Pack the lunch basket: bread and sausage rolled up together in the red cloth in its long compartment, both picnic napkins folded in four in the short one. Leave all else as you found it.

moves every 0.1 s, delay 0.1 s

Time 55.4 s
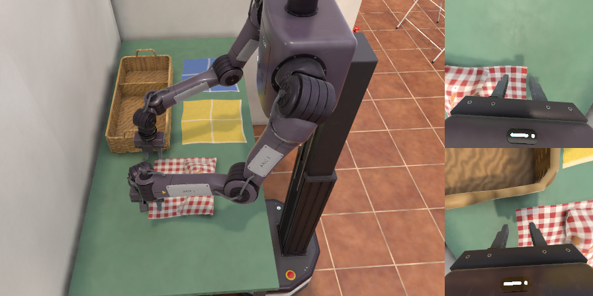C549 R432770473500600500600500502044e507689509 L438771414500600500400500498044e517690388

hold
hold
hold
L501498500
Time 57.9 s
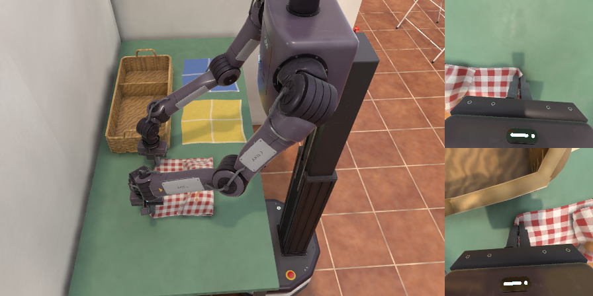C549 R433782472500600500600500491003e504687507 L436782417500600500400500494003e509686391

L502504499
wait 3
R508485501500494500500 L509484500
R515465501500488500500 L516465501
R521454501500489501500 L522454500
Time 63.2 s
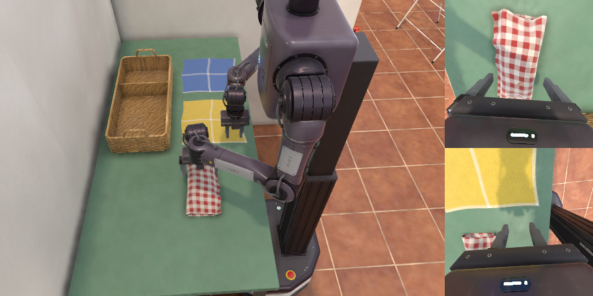C549 R513764496500600500600500506044e566675556 L480761447500600500400500495110e547698394

L501500499
hold
L503509499
L506527500
L506537499
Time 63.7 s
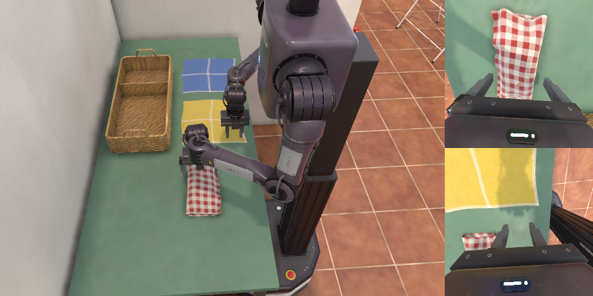C549 R513764496500600500600500506044e566675556 L481764447500600500400500495110e544697390

L503536499
L501530499
L501523499
L501515499
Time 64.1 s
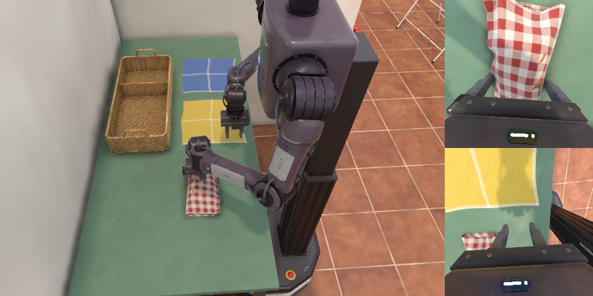C549 R513764496500600500600500506044e566675556 L482779447500600500400500495110e537696386

L501506499
hold
hold
L501500499500500500493
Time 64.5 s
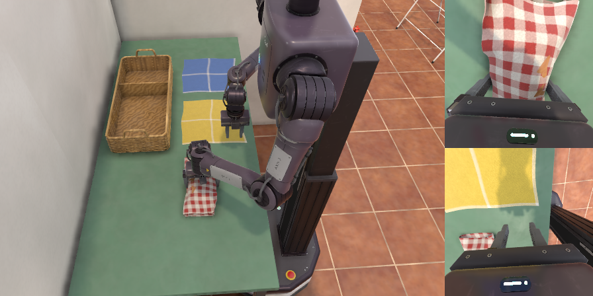C549 R513764496500600500600500506044e566675556 L482782447499600500400499495110e536696386

hold
L502500499
L502500499500500499504
L502500499500500499493
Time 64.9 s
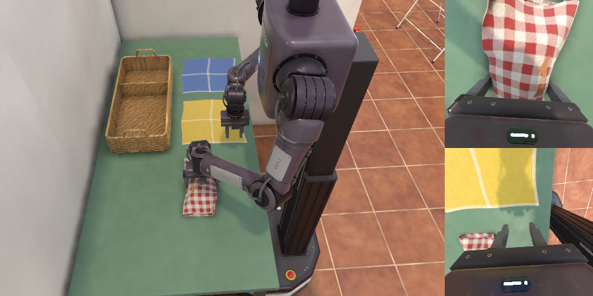C549 R513764496500600500600500506044e566675556 L482782447499600500400499494103e536696386

hold
hold
L501501499500500500504
L501501499500500500504
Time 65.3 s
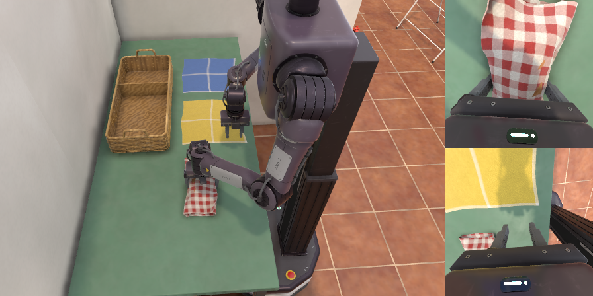C549 R513764496500600500600500506044e566675556 L482782447500600500400500495099e536696386

hold
hold
hold
hold
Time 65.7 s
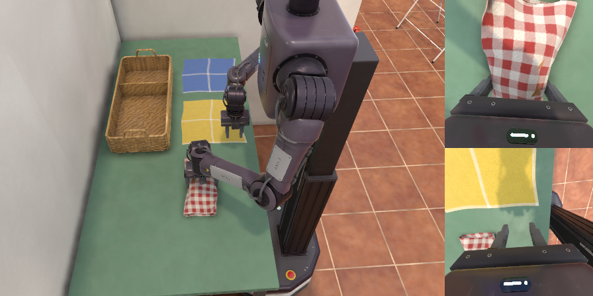C549 R513764496500600500600500506044e566675556 L482782447500600500400500495099e536696386

hold
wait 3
R501500501 L502493499
R501501505 L502483500
R502501518 L501472500500500500504
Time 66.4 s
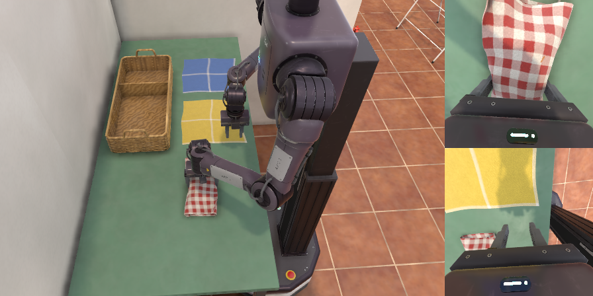C549 R513764497500600500600500506044e566675557 L482779447500600500400500495098e538696386

R502502530 L501463498
R502504536500499500500 L503461490500499500500
R502505537500497500500e499480517 L506463480500497500500
R502505533500496500500 L509469470500495500500
